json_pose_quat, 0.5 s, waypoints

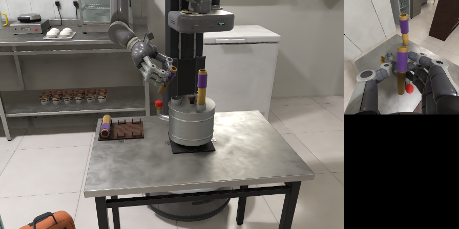R 418 -249 269, 65 55 -53, 55 -82 -17, 23, tips 0 -23 175, 30 23 178, 0 23 177, -30 22 178. Camera 1548 -587 663, -86 27 -43, 30 95 0
{"arm": {"position": [0.418, -0.249, 0.269], "rotation": [0.211, -0.847, -0.215, -0.438], "gripper": 0.023, "thumb": [0.000, -0.023, 0.175], "index": [0.030, 0.023, 0.178], "middle": [0.000, 0.023, 0.177], "ring": [-0.030, 0.022, 0.178]}}

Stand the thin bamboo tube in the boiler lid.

{"arm": {"position": [0.449, -0.173, 0.314], "rotation": [0.331, -0.673, -0.322, -0.578], "gripper": 0.008, "thumb": [0.000, -0.003, 0.167], "index": [0.030, 0.010, 0.174], "middle": [0.000, 0.011, 0.174], "ring": [-0.030, 0.011, 0.174]}}
